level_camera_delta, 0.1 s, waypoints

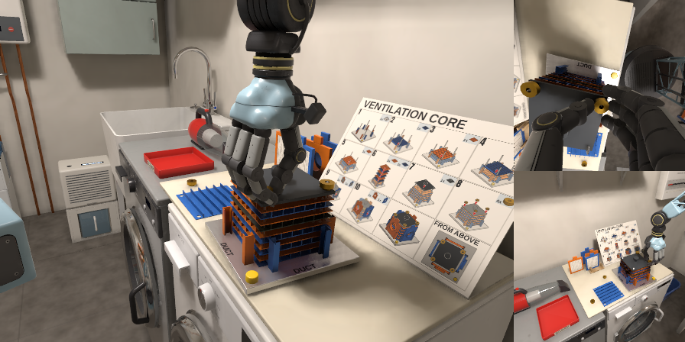R 24 223 516, 0 100 0, -82 0 -58, 21, tips 0 -20 175, 30 14 176, 0 24 179, -30 15 176. Base. Camera 402, 1 36 93, 100 -3 0

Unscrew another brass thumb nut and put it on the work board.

R497475506500502500485t500507498i500500500m500490497r500500500 B500500500
